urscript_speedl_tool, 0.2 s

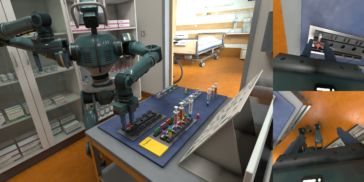R -405 153 755, 0 100 0, -97 0 -23, 110. L -67 410 625, 0 100 0, 70 0 72, 35. Base. Camera 465, -3 37 93, 100 7 0

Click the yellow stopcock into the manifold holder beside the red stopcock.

speedl(in_tool([0.000, 0.000, 0.000, 0.00, 0.00, 0.00]), a=5) # right
rq_move(0) # right
speedl(in_tool([0.003, -0.002, -0.017, 0.00, 0.00, 0.00]), a=5) # left
rq_move(158) # left
set_base([0.000, 0.000, 0.00])
